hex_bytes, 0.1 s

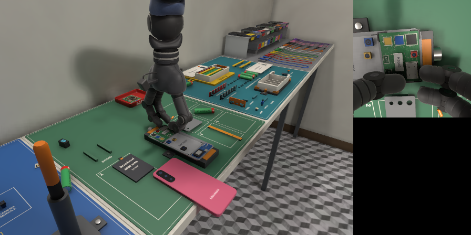R -23 326 536, 0 100 0, -70 0 71, 15, tips 0 -20 159, 15 18 160, -15 18 160. Base. Camera 349, 0 49 87, 100 -1 0

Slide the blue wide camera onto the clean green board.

7FF7FF7DC800800800E5C800800800800800800800800800800800800
